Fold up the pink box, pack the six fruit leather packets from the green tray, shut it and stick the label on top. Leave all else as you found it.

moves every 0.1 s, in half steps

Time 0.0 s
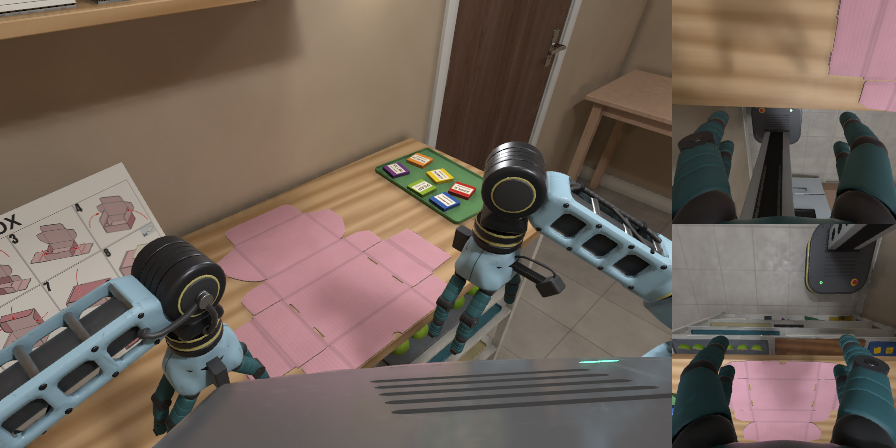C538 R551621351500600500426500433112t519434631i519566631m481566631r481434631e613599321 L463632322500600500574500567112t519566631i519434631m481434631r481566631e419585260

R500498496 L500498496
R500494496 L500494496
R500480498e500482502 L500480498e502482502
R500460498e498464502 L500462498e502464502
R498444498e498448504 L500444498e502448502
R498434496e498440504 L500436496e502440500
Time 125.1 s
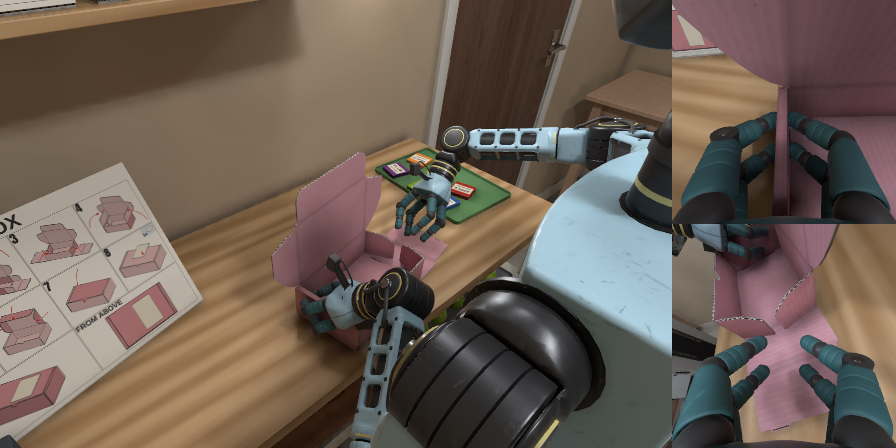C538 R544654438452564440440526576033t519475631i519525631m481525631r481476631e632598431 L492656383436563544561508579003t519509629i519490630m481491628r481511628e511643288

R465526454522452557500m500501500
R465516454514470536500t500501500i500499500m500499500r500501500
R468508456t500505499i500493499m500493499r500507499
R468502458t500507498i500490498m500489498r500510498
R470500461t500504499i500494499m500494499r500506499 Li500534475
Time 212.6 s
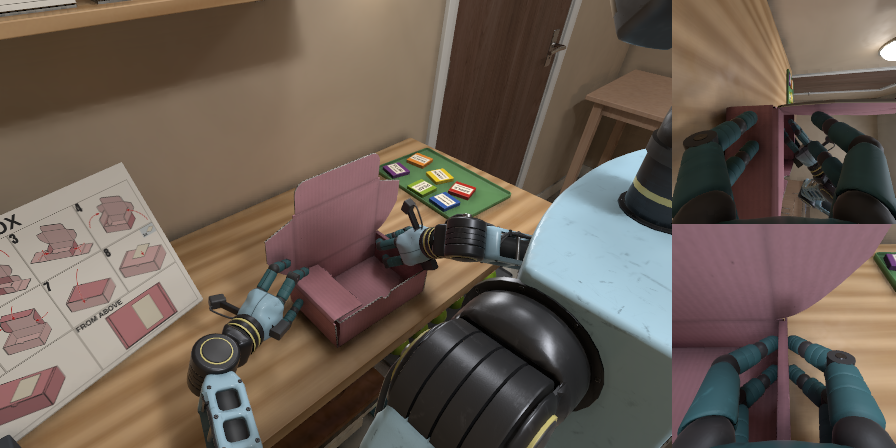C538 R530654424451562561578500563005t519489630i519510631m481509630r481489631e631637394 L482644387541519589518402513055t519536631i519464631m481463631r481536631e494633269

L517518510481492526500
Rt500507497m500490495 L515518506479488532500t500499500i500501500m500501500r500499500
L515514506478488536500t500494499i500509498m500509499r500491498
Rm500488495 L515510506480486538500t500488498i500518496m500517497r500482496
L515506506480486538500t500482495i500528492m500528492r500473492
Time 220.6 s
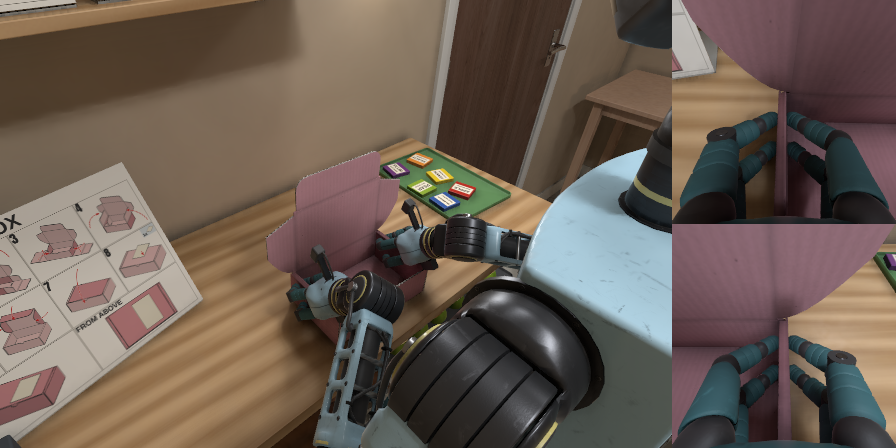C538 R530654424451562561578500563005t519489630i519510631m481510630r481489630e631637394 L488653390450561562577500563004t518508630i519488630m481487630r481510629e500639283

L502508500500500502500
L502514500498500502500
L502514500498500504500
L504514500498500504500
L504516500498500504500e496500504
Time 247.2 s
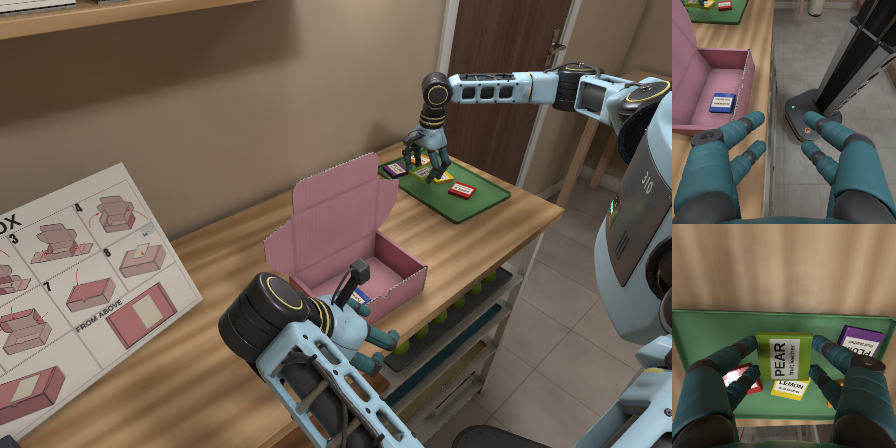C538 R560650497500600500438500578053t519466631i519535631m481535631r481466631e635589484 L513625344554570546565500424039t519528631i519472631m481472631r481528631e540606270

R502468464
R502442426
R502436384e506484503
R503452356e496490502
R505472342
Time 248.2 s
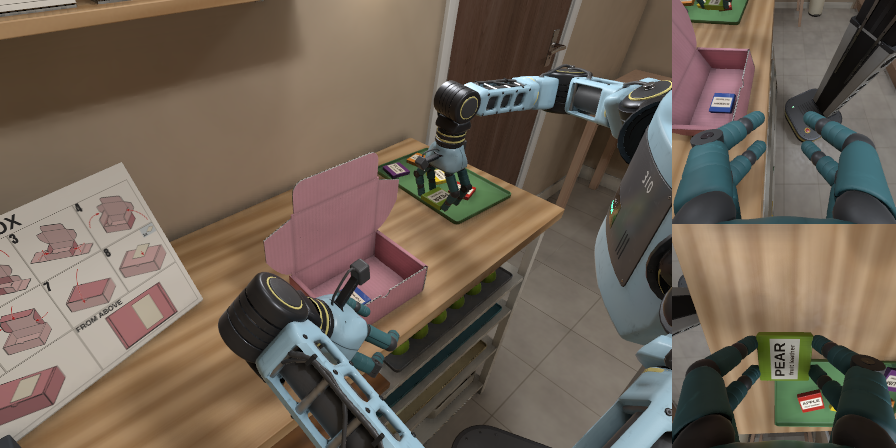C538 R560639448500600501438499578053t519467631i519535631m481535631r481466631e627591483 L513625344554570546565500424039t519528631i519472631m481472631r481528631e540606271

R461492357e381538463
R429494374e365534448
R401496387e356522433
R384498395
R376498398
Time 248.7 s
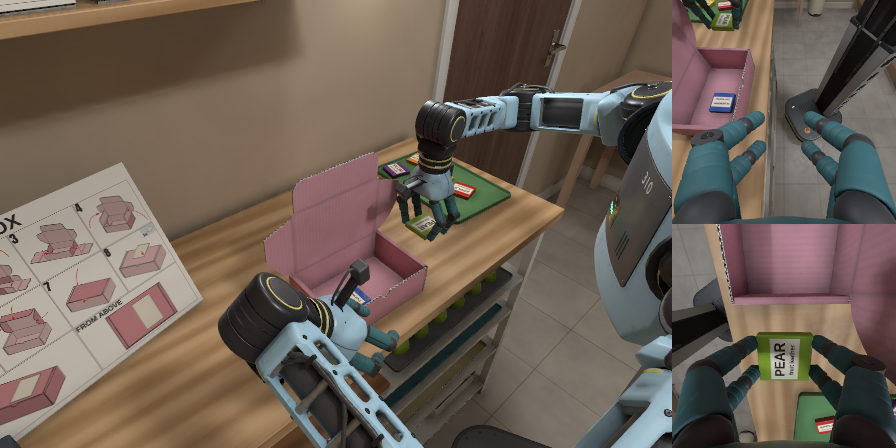C538 R545638422501600500438500579053t519467631i519535631m481535631r481466631e600597472 L513625344554570546565500424039t519528631i519472631m481472631r481528631e540606271

R374498400
R374498400
R376500402
R387508412
R403518425
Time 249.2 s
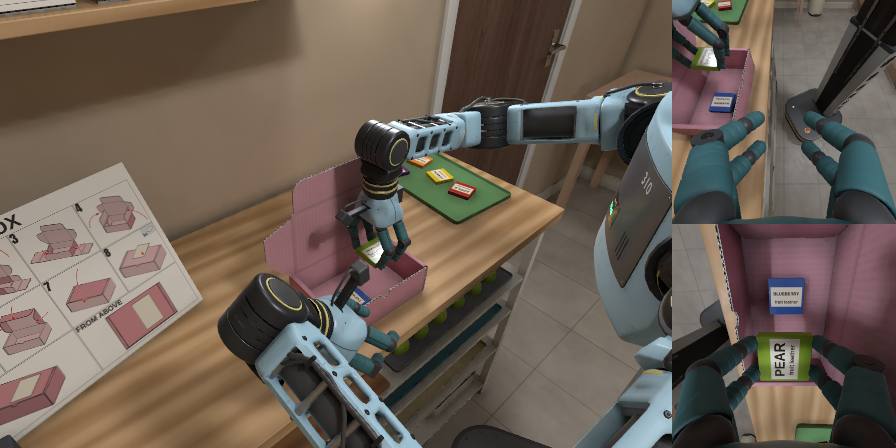C538 R519638402502600500438501579053t519467631i519535631m481535631r481466631e577595449 L513625344554570546565500424039t519528631i519472631m481472631r481528631e540606270

R433544451
R461570472
R483588490
R496588500e505530486
R502574502
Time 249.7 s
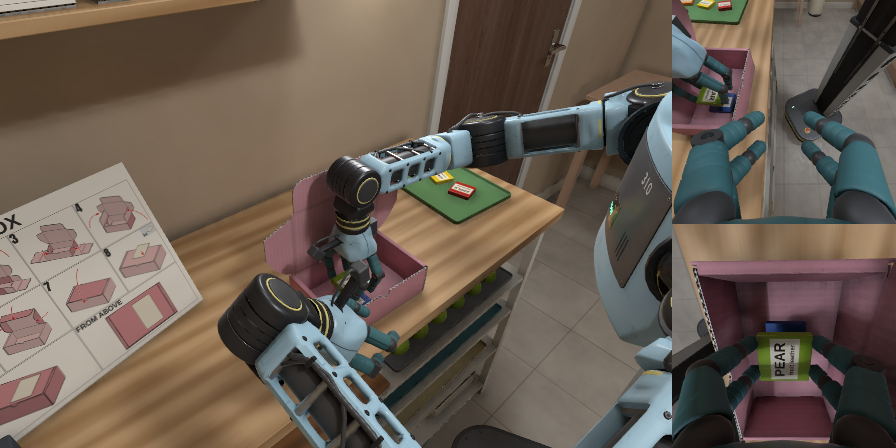C538 R509651395501600500438501579053t519467631i519535631m481535631r481466631e573598437 L513625344554570546565500424039t519528631i519472631m481472631r481528631e540606270

R502554504
R504530502
R502514502t500508499i500487498m500486498r500512498
Rt500503500i500495500m500495500r500504500
R504500502t500499500i500501500m500501500r500499500
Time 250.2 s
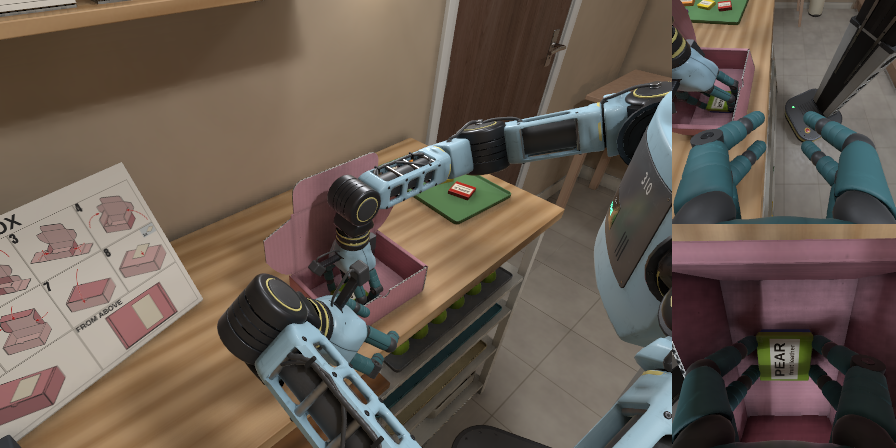C538 R509658395500600500438500578054t519466631i519536631m481535631r481465631e574601437 L513625344554570546565500424039t519528631i519472631m481472631r481528631e540606270

Rt500497500i500503500m500503500r500497500
Rt500495500i500505500m500505500r500495500
Rt500491500i500508500m500508500r500492500
Rt500494500i500505500m500506500r500494500
Rm500503500
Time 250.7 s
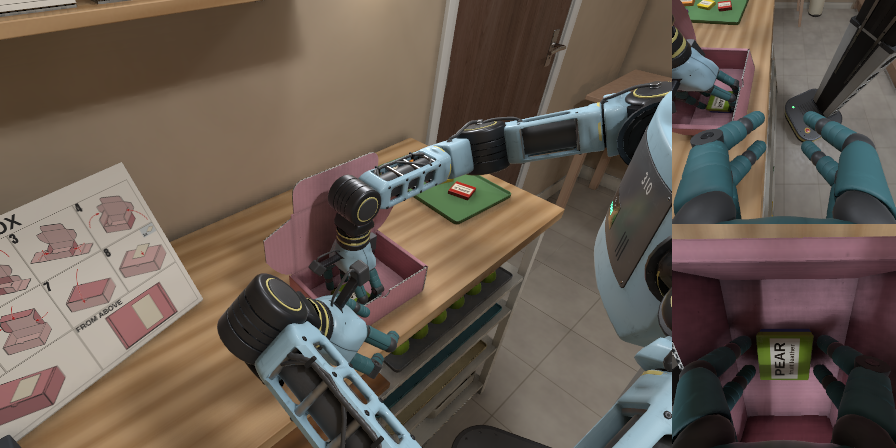C538 R509658395500600500438500578069t519458631i519543631m481543631r481458631e574601437 L513625344554570546565500424039t519528631i519472631m481472631r481528631e540606270

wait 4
R504498502
hold
hold
hold
R504458502
R504418502t500498500i500502500m500502500r500498500
R509390507
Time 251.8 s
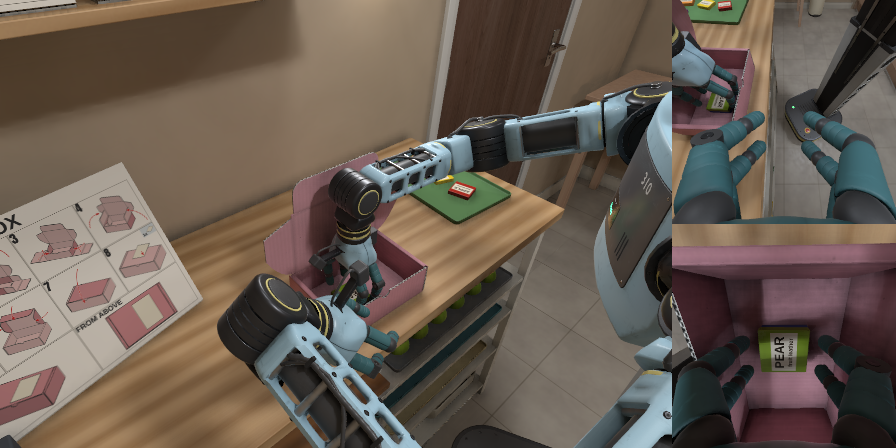C538 R509655396500600500438500579070t519457631i519543631m481543631r481457631e573599438 L513625344554570546565500424039t519528631i519472631m481472631r481528631e540606270

R521392514500498500500
R551418535500488500500e516474558
R580450559500478500500
R606476580500472498500
R621490591500470498500
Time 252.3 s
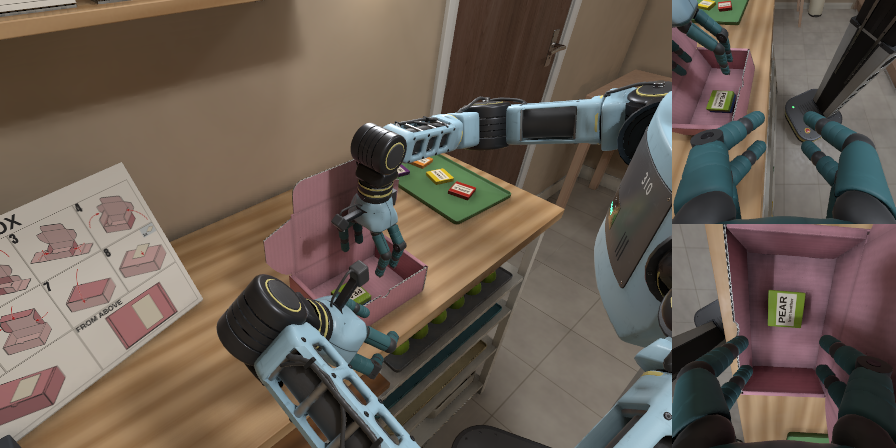C538 R520638403499600500431499572073t519455631i519545631m481545631r481455631e579595452 L513625344554570546565500424039t519528631i519472631m481472631r481528631e540606270

R629496596500468496500
R633500596500468496500
R633500596500468496500
R631500596500466496500
R626502600502464496500e638472579
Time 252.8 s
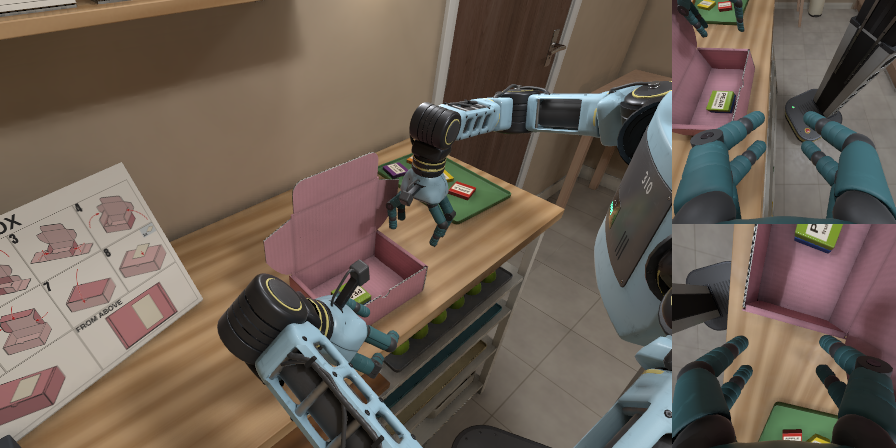C538 R546637423498600499416499555073t519455631i519545631m481545631r481455631e602597474 L513625344554570546565500424039t519528631i519472631m481472631r481528631e540606270

R620504605502458496500
R602508615500444496500
R587512626500428496500
R574516635500416496500
R568518640500410498500
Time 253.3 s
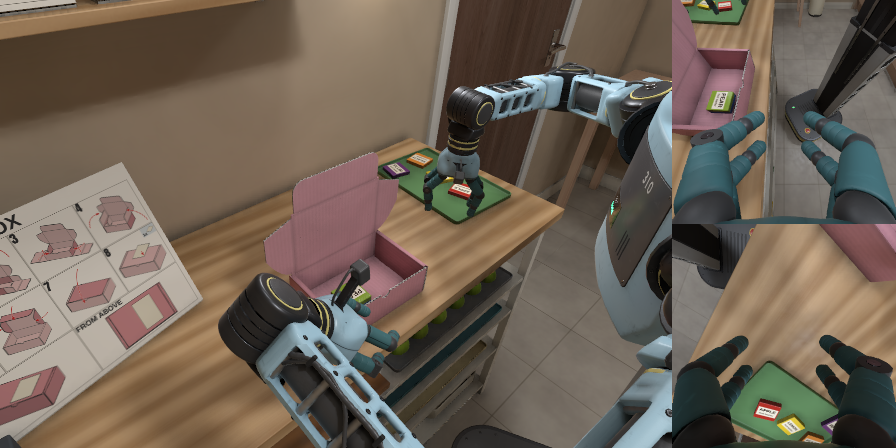C538 R566639447499600500401500516073t519455631i519545631m481545631r481455631e633587484 L513624344554570546565500424039t519528631i519472631m481472631r481528631e540606270

R564516641502410498500
R564516641502410500500
R564516641502408500500
R564516641502408500500
R561516643502408498500
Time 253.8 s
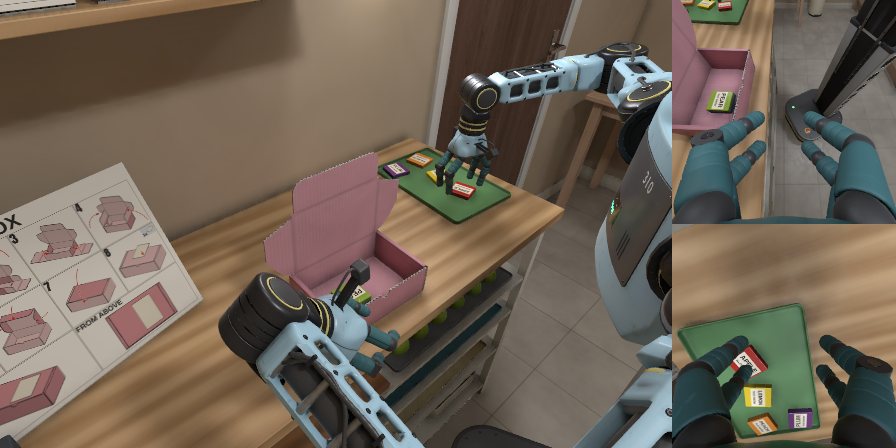C538 R579643476500600499412499453073t519455631i519545631m481545631r481455631e654576482 L513624344554570546565500424039t519528631i519472631m481472631r481528631e540606271

R558516635502414500500
R542510595502438500500
R525506551
hold
R504500502502496498500
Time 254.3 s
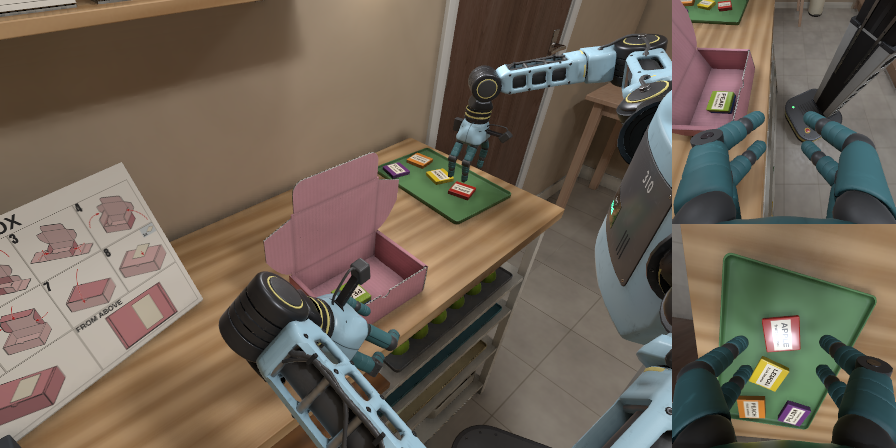C538 R586645494500600499437499422073t519455631i519545631m481545631r481455631e660572480 L513624344554570546565500424039t519528631i519472631m481472631r481528631e540606271

hold
hold
hold
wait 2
R500498496
hold
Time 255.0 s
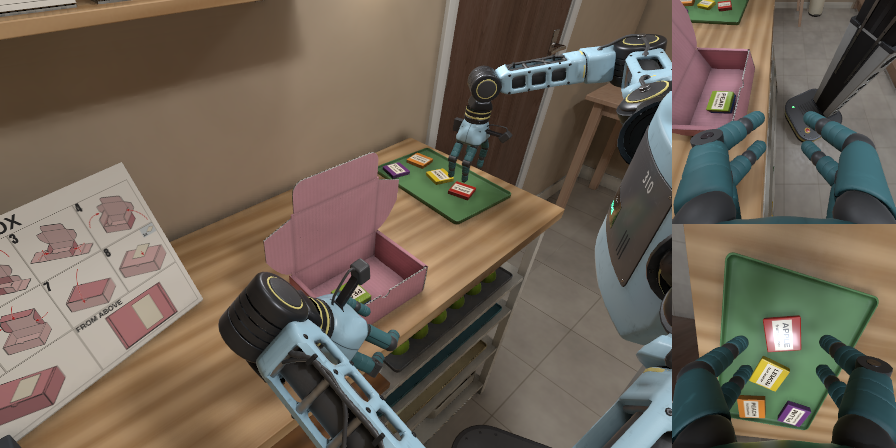C538 R586645494500600500438500422073t519455631i519545631m481545631r481455631e659572480 L513624344554570546565500424039t519528631i519472631m481472631r481528631e540606271

R500498496
hold
hold
R504530496500492500500
R506560497500486500500
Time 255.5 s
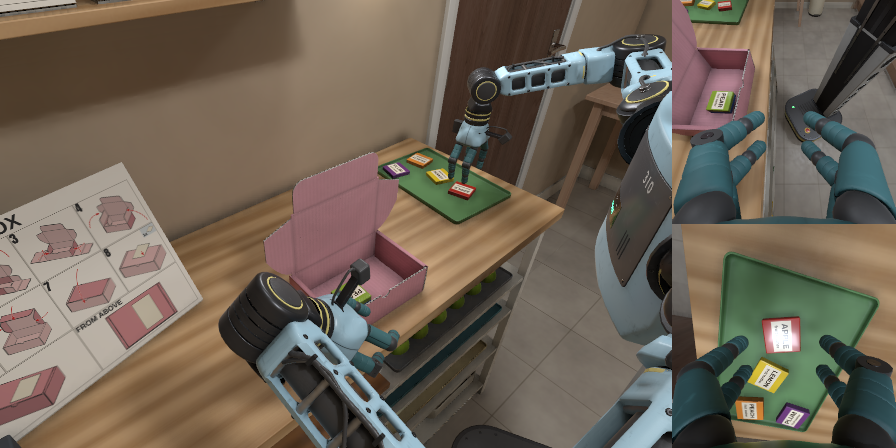C538 R586646494500600500438500421073t519455631i519545631m481545631r481455631e659573480 L513624344554570546565500424039t519528631i519472631m481472631r481528631e540606271

R506574497500486500500
R504568498
R502554498
R504540498
R502524496
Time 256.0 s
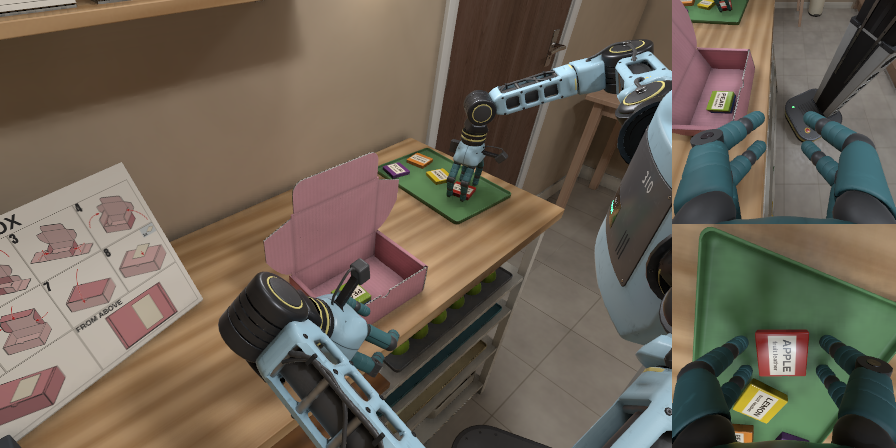C538 R587660494501600500443500418073t519455631i519545631m481545631r481455631e657576481 L513624344554570546565500424039t519528631i519472631m481472631r481528631e540606271

hold
hold
hold
Rt500506500i500495500m500495500r500505500
hold
Rt500506500i500495500m500495500
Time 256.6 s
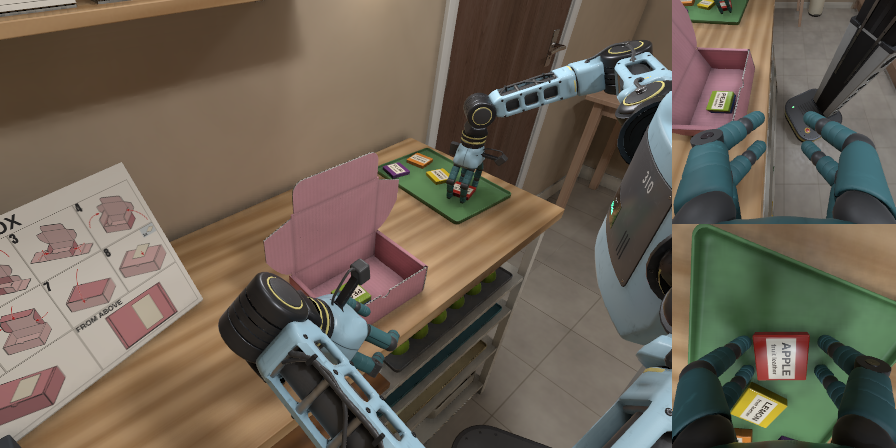C538 R587661494500600500443500418066t519460631i519542631m481542631r481458631e656576481 L513624344554570546565500424039t519528631i519472631m481472631r481528631e540606271

Rt500505500i500495500m500495500r500505500
Rt500505500i500495500m500495500r500505500
Rt500505500i500495500m500495500r500505500
Rt500505500i500495500m500495500r500505500
Rt500499500i500499500m500495500r500505500
Rt500502500i500496500
Rt500507499i500489499m500490499r500510499
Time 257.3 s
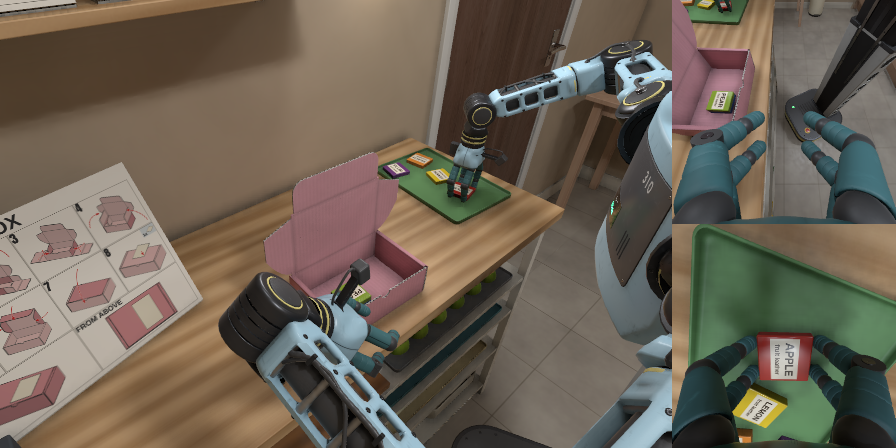C538 R587661494500600500443500418054t519466631i519536631m481535631r481465631e656576481 L513624344554570546565500424039t519528631i519472631m481472631r481528631e540606271

Rt500512498i500482497m500484497r500517497
Rt500512498i500482497m500483497r500518497
R502496498m500483497r500517497
R502476498
R502456498
R500440498
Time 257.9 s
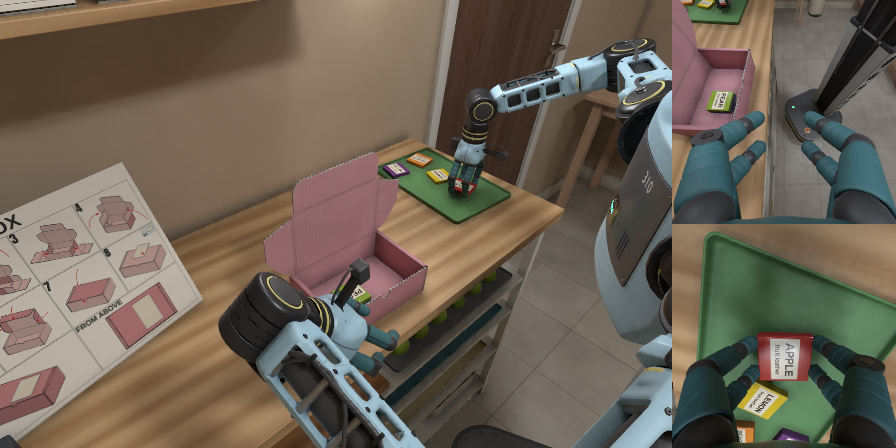C538 R587657494500600500443500418053t519467631i519536631m481535631r481466631e657575481 L513624344554570546565500424039t519528631i519472631m481472631r481528631e540606271

R500436498
R500452500
R502474498
hold
hold
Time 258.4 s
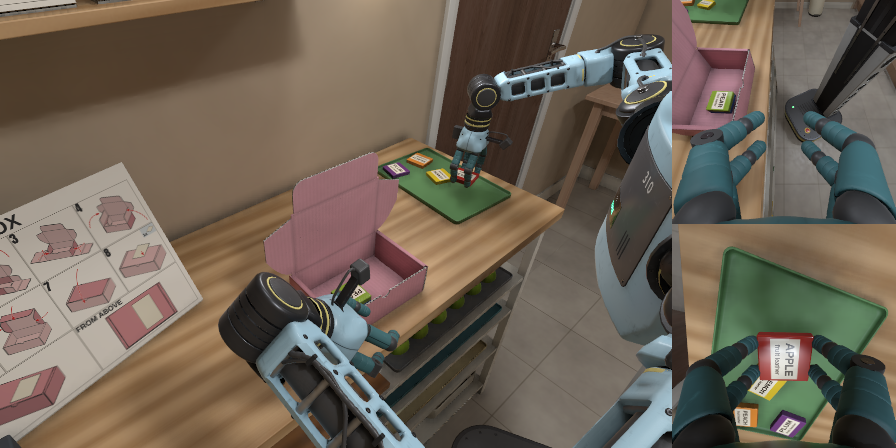C538 R587650494500600500443500418053t519467631i519536631m481535631r481466631e659573480 L513625344554570546565500424039t519528631i519472631m481472631r481528631e540606271

hold
R489470471500506500500
R476444441500516500500
R461440407500540500500
R454456387500564500500
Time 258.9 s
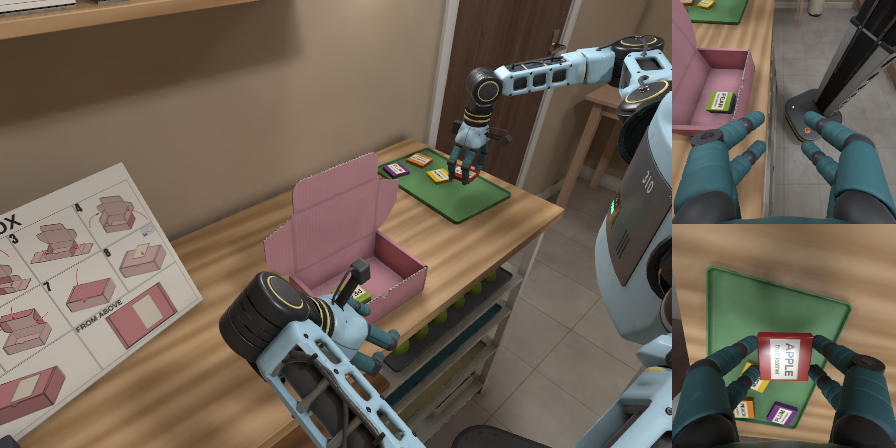C538 R583643484500600500433500426053t519467631i519536631m481535631r481466631e658573481 L513624344554570546565500424039t519528631i519472631m481472631r481528631e540606271

R449472374500580500500
R447482374500588500500
R447488374500590502500e420548516
R449490374500590502500e414548513
R449490374500590502500e403546508
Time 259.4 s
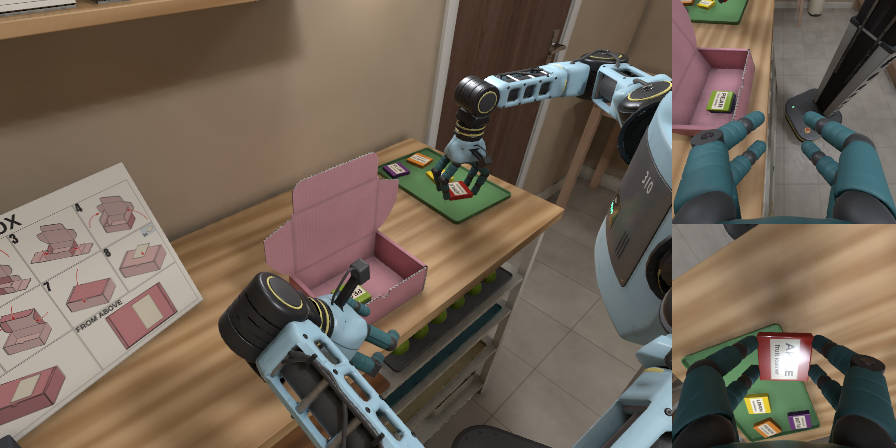C538 R572640461500600501404501473053t519467631i519536631m481535631r481466631e645582484 L513625344554570546565500424039t519528631i519472631m481472631r481528631e540606271

R449488374498590502500
R445490376498592502500
R441490377498590502500
R428492384500576500500
R413494390500560500500
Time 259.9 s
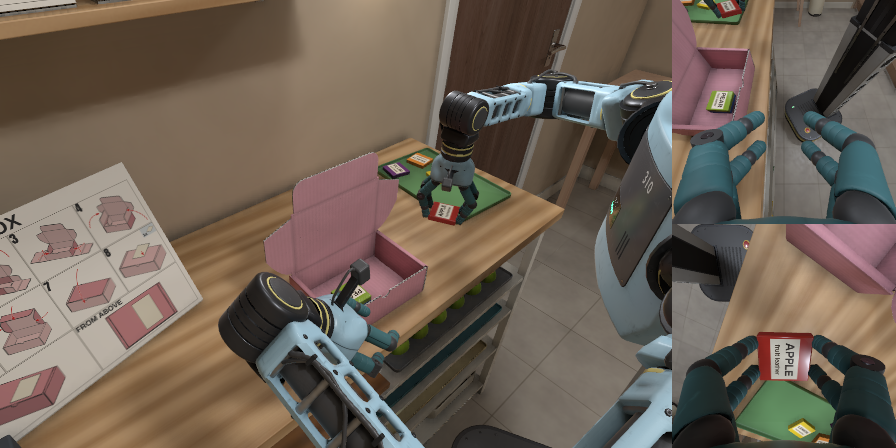C538 R558638434501600500408501539053t519467631i519536631m481535631r481466631e620592482 L513625344554570546565500424039t519528631i519472631m481472631r481528631e540606271

R398496397500546502500
R386498401500540502500
R380498403500536502500
R377498405500534502500
R377498405500532504500e390492398
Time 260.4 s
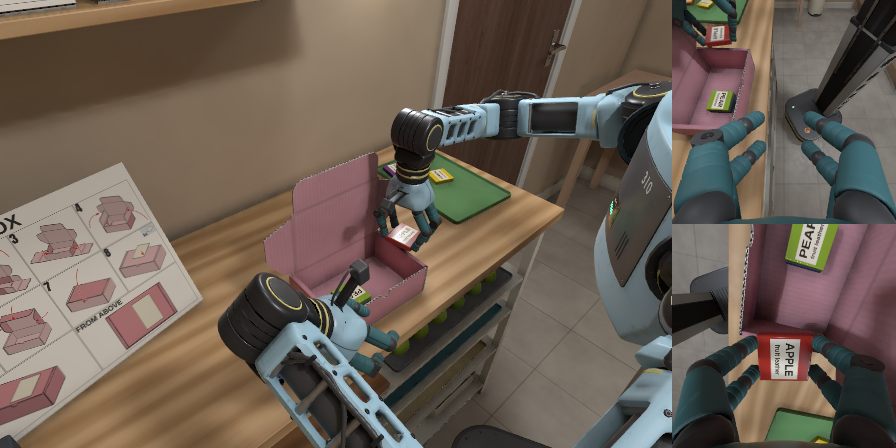C538 R534637414502600500422501563053t519467631i519536631m481535631r481466631e591598465 L513625344554570546565500424039t519528631i519472631m481472631r481528631e540606270

R379500407500532504500e401484391
R383502411500532504500e413478388
R394510420500532504500
R420532441500524504500
R448556462
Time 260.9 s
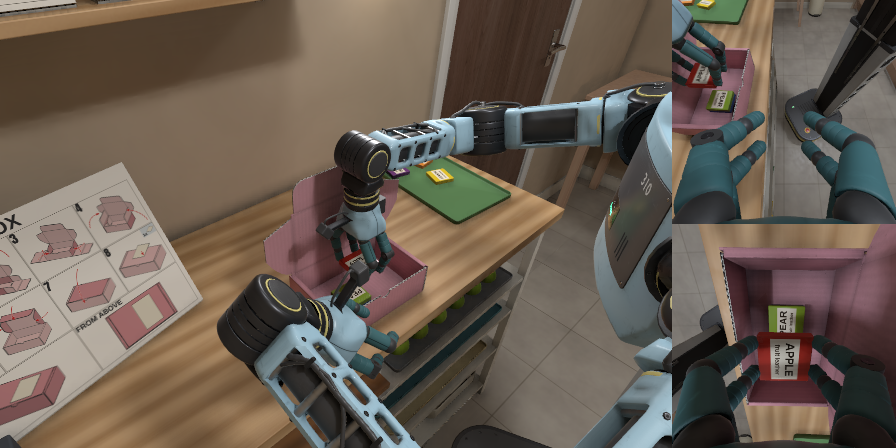C538 R512640397502600500437501578053t519467631i519536631m481535631r481466631e573594442 L513625344554570546565500424039t519528631i519472631m481472631r481528631e540606270

R474574483
R490580495
R498568502
R502552504
R502530504
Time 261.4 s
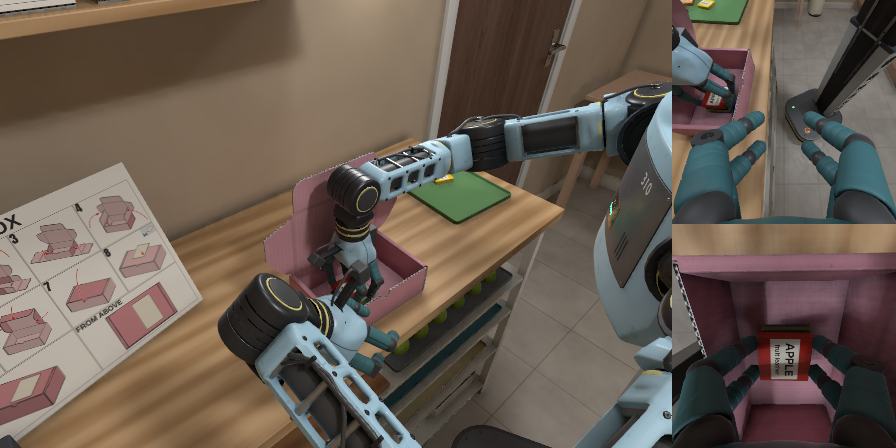C538 R509654395501600500438501578053t519467631i519536631m481535631r481466631e573599437 L513625344554570546565500424039t519528631i519472631m481472631r481528631e540606270

Rt500508499i500487498m500487498r500512498
R504504504500500502500t500503500i500495500m500496500r500504500
Rt500499500i500501500m500501500r500499500
Rt500497500i500503500m500503500r500497500
Rt500495500i500505500m500505500r500495500
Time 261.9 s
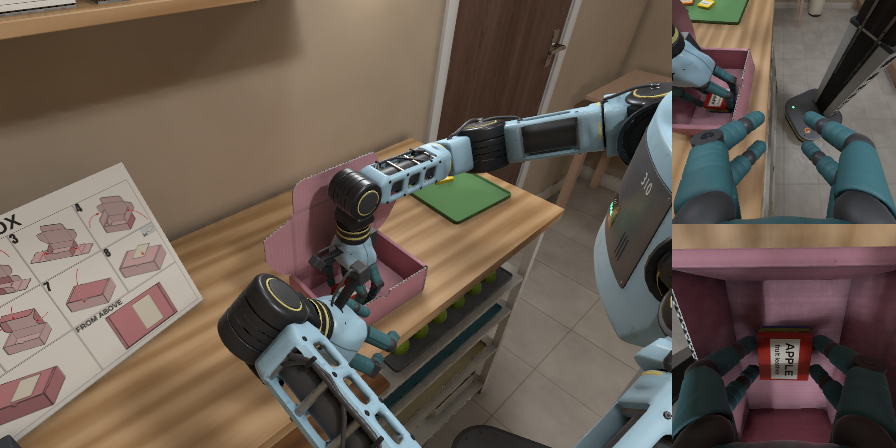C538 R509655395500600500438500578057t519465631i519538631m481537631r481464631e573600437 L513625344554570546565500424039t519528631i519472631m481472631r481528631e540606270

Rt500491500i500508500m500508500r500492500
Rt500493500i500505500m500506500r500494500
Ri500502500m500503500
Rt500499500r500499500
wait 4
R504498502
hold
hold
R504500502
hold
hold
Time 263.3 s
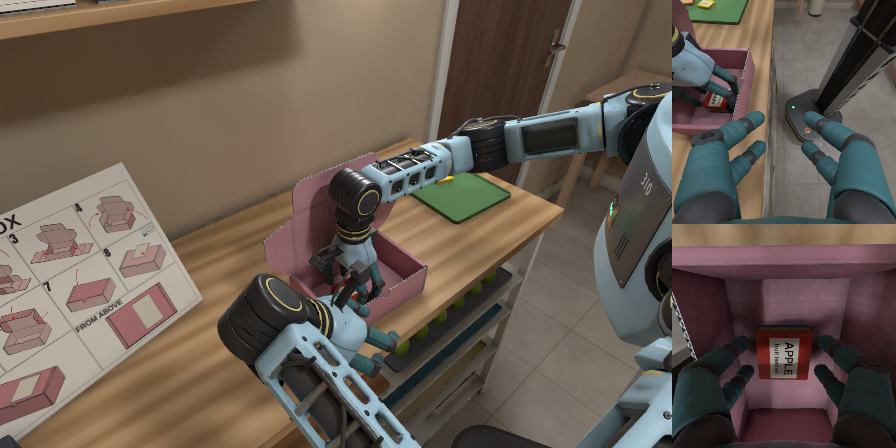C538 R509655396500600500438500578071t519457631i519543631m481543631r481457631e574600438 L513625344554570546565500424039t519528631i519472631m481472631r481528631e540606270

hold
R504456500
R506418503t500498500i500502500m500502500r500498500
R517396512500496500500e495458526
R535406526500492500500
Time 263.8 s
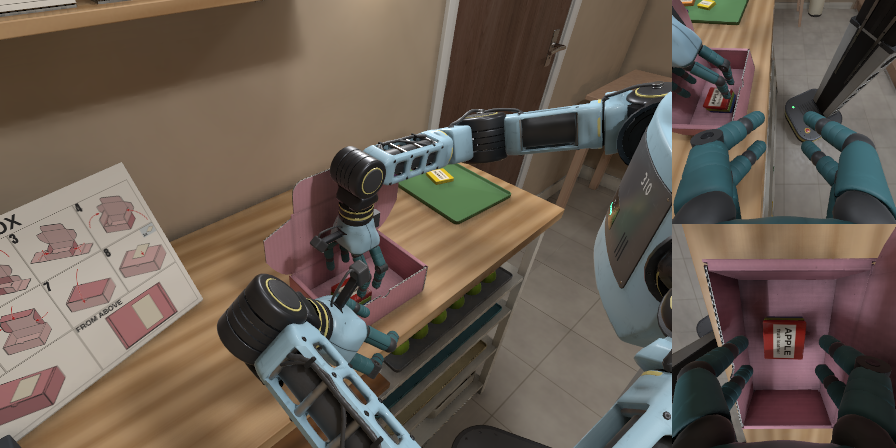C538 R510646396500600500437500578073t519455631i519544631m481544631r481456631e573597440 L513625344554570546565500424039t519528631i519472631m481472631r481528631e540606270

R569436552500484500500
R599466575500476498500
R621488589500472498500
R629496596500470498500
R632498598500468496500
